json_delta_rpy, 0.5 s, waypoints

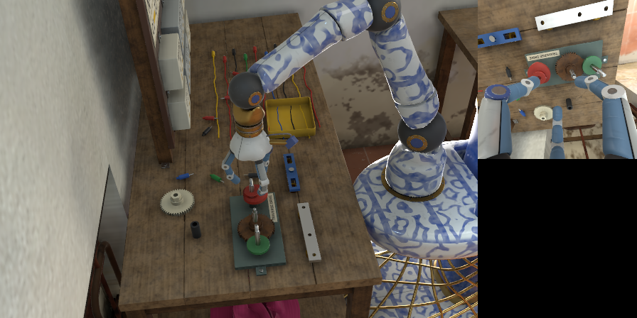R 483 37 157, 1 -1 -100, 72 69 0, 63, tips 0 -40 146, 34 20 147, -34 20 146. Base. Camera 605 931 1037, -8 -74 -67, -98 18 -8

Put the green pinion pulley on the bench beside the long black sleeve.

{"arm": {"position": {"x": 14.7, "y": 92.6, "z": -22.8}, "rotation": {"roll": 0.3, "pitch": 0.1, "yaw": -19.1}, "grip": 0.45, "thumb": {"thumb_x": 0.0, "thumb_y": -0.2, "thumb_z": 0.0}, "index": {"index_x": 0.6, "index_y": 0.2, "index_z": 0.1}, "middle": {"middle_x": -0.5, "middle_y": 0.4, "middle_z": 0.1}}, "base": {"forward": -0.1, "left": 0.1, "turn_left": 0.0}}
